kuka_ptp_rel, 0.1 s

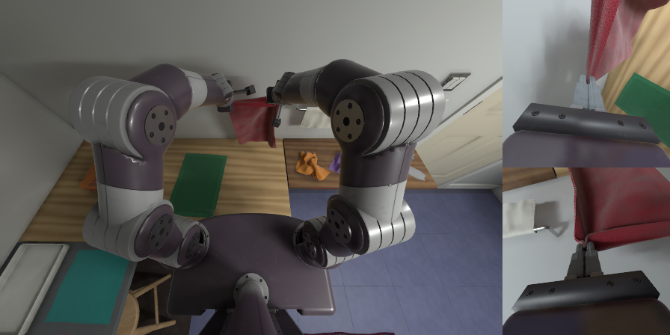R joints -15 5 21 100 -47 15 57, 554 -99 1223, 72 0 -70, 1 100 0, 7. L joints -16 2 29 94 -45 16 145, 554 88 1217, 71 0 -70, -70 0 -71, 4. Torso joints 792. Base. Head 0 60. Camera -3 0 1654, 50 0 -86, 0 -100 0

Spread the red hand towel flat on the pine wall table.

R: PTP_REL {A1 -0.14, A2 -0.85, A3 0.44, A4 0.39, A5 -0.63, A6 0.01, A7 0.70}
R: GRIP(5.0)
L: PTP_REL {A1 -0.15, A2 -0.85, A3 0.42, A4 0.39, A5 -0.55, A6 0.02, A7 0.63}
L: GRIP(0.0)
SET_base({forward 0.5, left 0.0, turn_left 0.00})
